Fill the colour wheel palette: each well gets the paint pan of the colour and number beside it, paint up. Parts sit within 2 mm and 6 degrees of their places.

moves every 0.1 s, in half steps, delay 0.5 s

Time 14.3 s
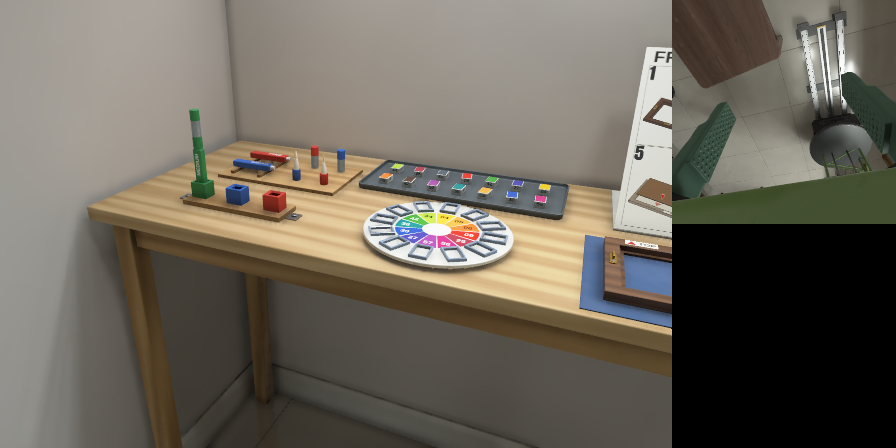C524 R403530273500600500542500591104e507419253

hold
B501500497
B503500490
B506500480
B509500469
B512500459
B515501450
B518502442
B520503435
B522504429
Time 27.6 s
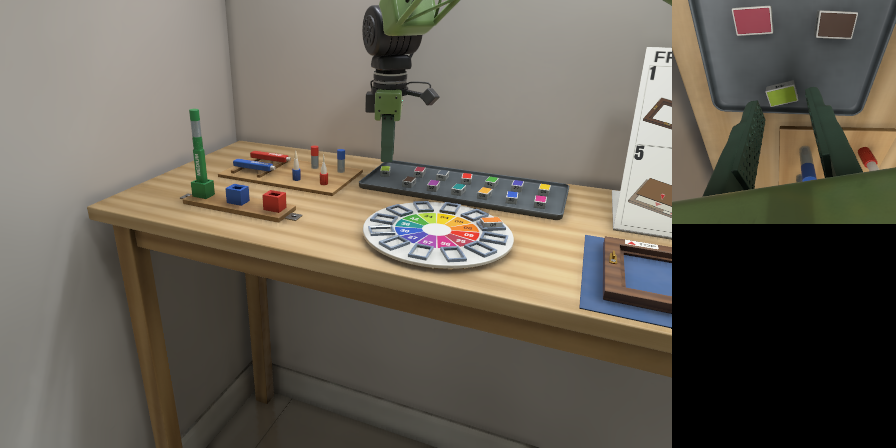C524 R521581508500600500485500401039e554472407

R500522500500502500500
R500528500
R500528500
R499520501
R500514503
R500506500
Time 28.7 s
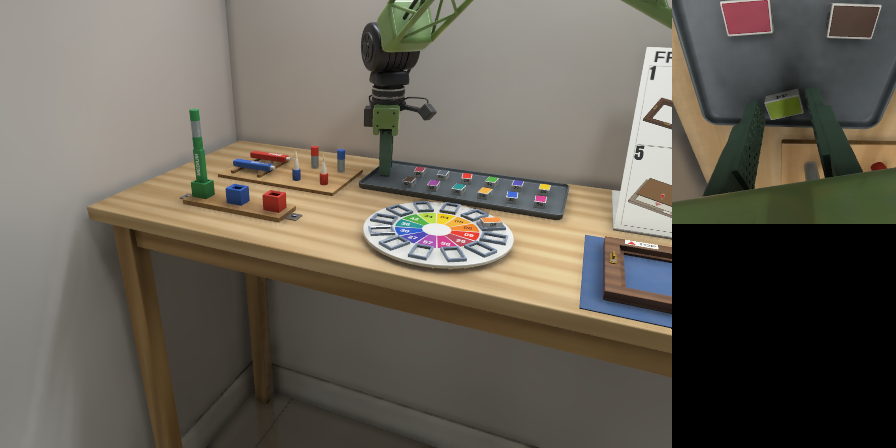C524 R521588509500600500484500401039e553476409

hold
R500498500
R500488500500498500500
R501476499500496500500
R503466489500494500500
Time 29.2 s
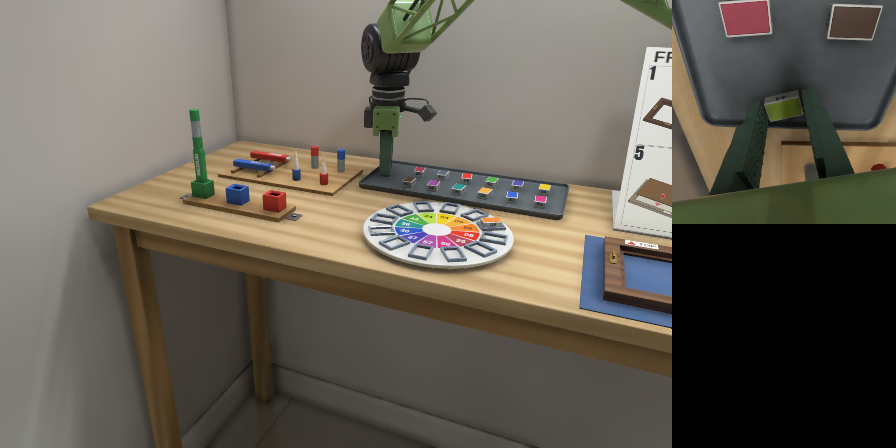C524 R521588509500600500484500401030e553476409

R508466474500492500500
R513468449500490500500
R518478426499490501500
R521484412499490501500
R523490409499490499500
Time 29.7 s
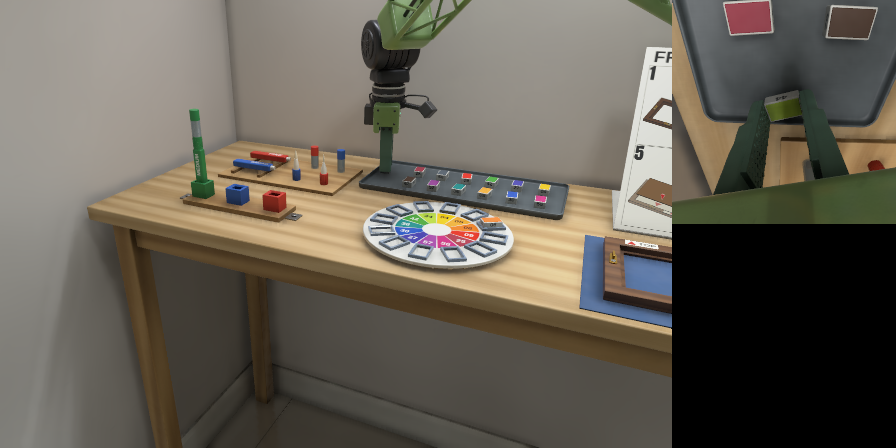C524 R521586508500600500486500401029e554475408

R522496408499490499500
R522498408499492499500
R522502410499492499500
R521502415500490500500
R518508426499490501500
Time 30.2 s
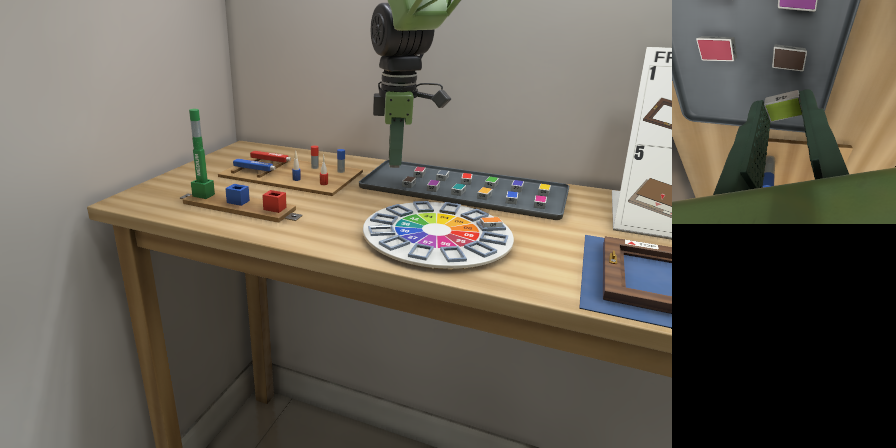C524 R524579494499600500494500400029e556455400

R514512442497490500500
R510514463499492499500
R505514477500494500500
R503508489
hold
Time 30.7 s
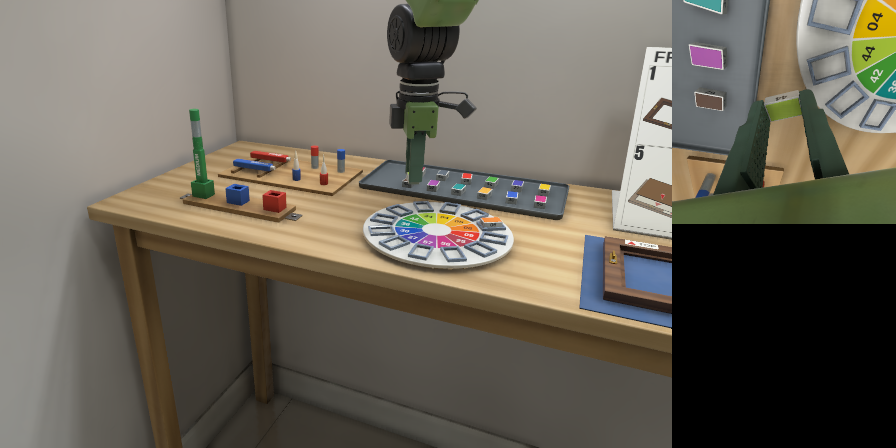C524 R530579470500600501503501400029e558437388

hold
hold
R501510501
R503518500
R503520500
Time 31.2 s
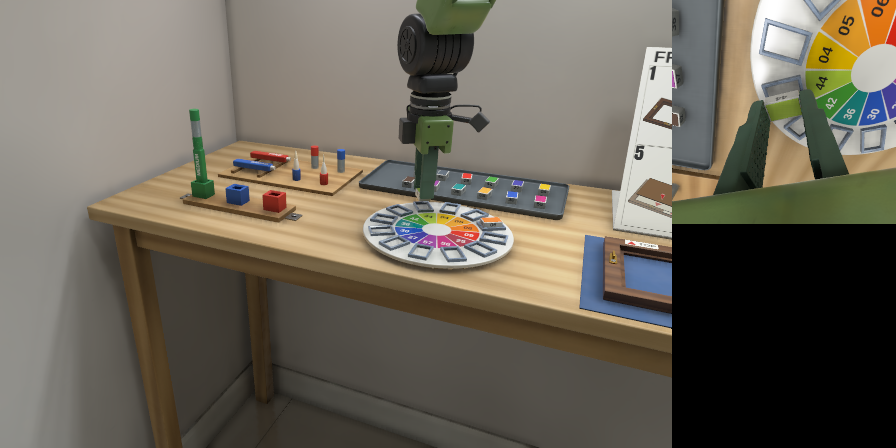C524 R532582460500600500509500400029e558433386

R500516500
R500512500
R500508500500502500510
hold
R500500500500500500500
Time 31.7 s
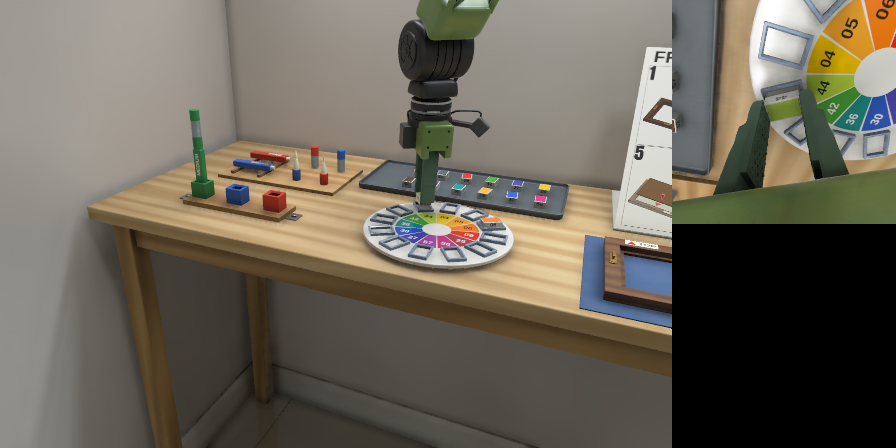C524 R533584460500600500509500400029e558435387

hold
R500498500
R500490500500494500500
R501480501500486500495
R509472508500476500500
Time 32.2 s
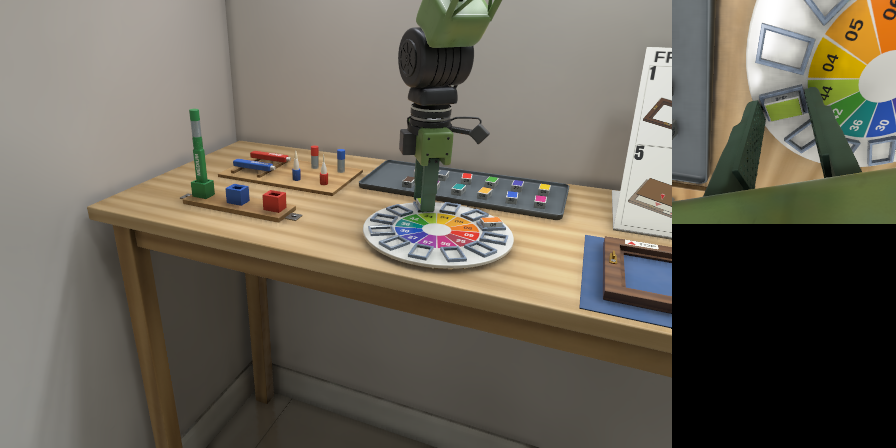C524 R533586460500600500508500400039e558436388

R519474518500468500500
R539478534500464500500
R558482550500464500500
R569490558500464500500
R569494561500462500500
R569498561500462500500
